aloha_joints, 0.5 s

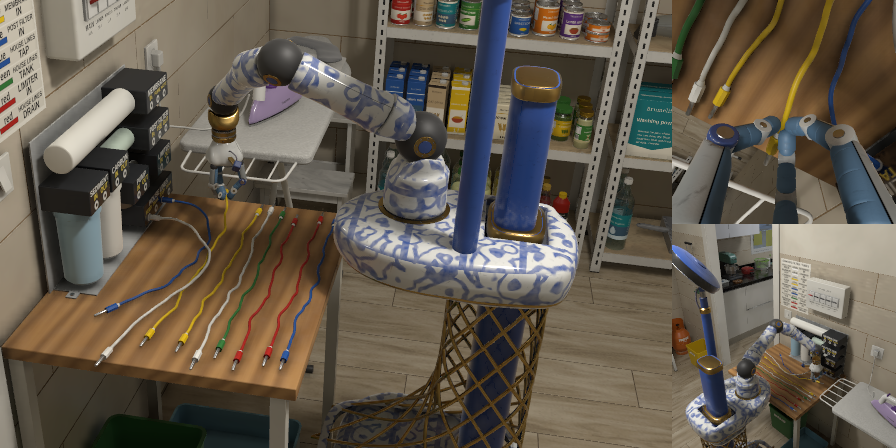R joints -15 59 -49 93 54 54 -60, 544 -151 69, 0 0 -100, 99 11 0, 3, tips 0 -13 146, 9 5 145, -2 5 142. Torso joints 582. Base. Camera -39 1747 1075, 14 -87 -48, -98 -18 4
[-0.266, 1.031, -0.853, 1.629, 0.934, 0.934, -1.050, 0.02, 0.000, -0.013, 0.146, 0.009, 0.005, 0.145, -0.002, 0.005, 0.142, 0.582, 0.000, 0.000, 0.000]

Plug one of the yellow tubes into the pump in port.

[-0.349, 0.970, -0.835, 1.655, 0.879, 0.905, -1.241, 0.00, 0.000, -0.004, 0.142, 0.001, 0.000, 0.140, -0.001, 0.001, 0.141, 0.583, 0.000, 0.000, 0.000]
